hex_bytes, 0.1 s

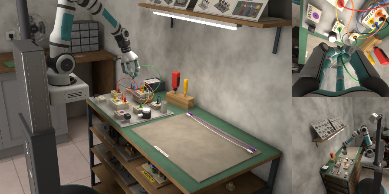R -60 562 1710, 30 95 -7, 94 -28 17, 6, tips 0 -11 142, 9 -4 145, 7 7 144, -8 9 144, -11 -4 146. Base. Camera 817, 1 38 92, 100 -2 0

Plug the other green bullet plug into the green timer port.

8757398417A77938D9D1D800800800800800800800800800800800800800800800800800800
